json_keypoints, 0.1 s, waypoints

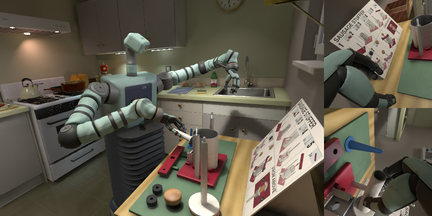R 491 -49 129, 74 16 -65, -21 98 1, 16, tips 13 22 104, 17 51 105, 4 50 105. L 509 301 262, -15 -31 -94, -91 42 0, 39, tips 13 -13 104, 18 -65 106, 4 -65 105. Base. Camera 976 -551 448, -74 61 -28, 65 76 -6
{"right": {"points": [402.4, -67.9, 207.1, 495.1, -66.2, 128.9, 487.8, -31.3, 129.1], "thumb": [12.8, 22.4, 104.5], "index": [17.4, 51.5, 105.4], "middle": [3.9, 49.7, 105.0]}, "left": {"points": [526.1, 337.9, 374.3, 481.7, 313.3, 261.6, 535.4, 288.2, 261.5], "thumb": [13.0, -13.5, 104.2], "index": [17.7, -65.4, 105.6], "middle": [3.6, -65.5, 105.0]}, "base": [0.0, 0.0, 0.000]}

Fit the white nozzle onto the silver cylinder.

{"right": {"points": [399.1, -102.1, 180.9, 500.5, -82.5, 119.0, 494.5, -62.3, 119.1], "thumb": [13.8, 31.4, 102.4], "index": [16.9, 43.9, 103.2], "middle": [3.3, 46.7, 103.6]}, "left": {"points": [526.8, 338.3, 374.5, 482.1, 314.0, 261.8, 536.3, 288.6, 261.6], "thumb": [13.1, -13.2, 104.2], "index": [17.6, -66.1, 105.5], "middle": [3.6, -66.1, 104.9]}, "base": [-0.2, 0.2, 0.000]}
